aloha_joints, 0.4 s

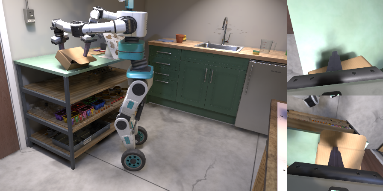R joints 102 -8 -99 96 -96 91 -51, 388 77 956, 31 -15 -94, 42 91 0, 0. L joints 82 17 -80 64 -89 77 18, 584 23 933, 5 -33 -94, -47 -84 27, 0. Torso joints 374. Base. Camera -134 1727 1307, 3 -93 -37, -100 -6 5
[1.437, 0.293, -1.401, 1.121, -1.549, 1.352, 0.315, 0.00, 1.772, -0.145, -1.734, 1.670, -1.668, 1.582, -0.898, 0.00, 0.374, 0.000, 0.000, 0.000]

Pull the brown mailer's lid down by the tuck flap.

[1.437, 0.292, -1.401, 1.118, -1.549, 1.353, 0.313, 0.00, 1.693, -0.145, -1.828, 1.648, -1.749, 1.505, -0.894, 0.00, 0.374, 0.000, 0.000, 0.000]
